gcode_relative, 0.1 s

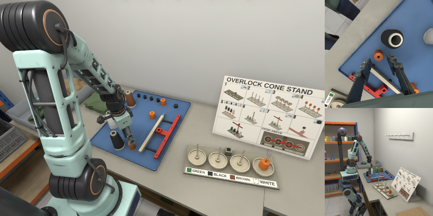R 337 65 83, 0 0 -100, 62 79 0, 49. Base. Camera -94 -318 757, 67 29 -68, 29 -95 -11

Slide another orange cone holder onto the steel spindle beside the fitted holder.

G91 G1 X0.0 Y0.2 Z-4.1
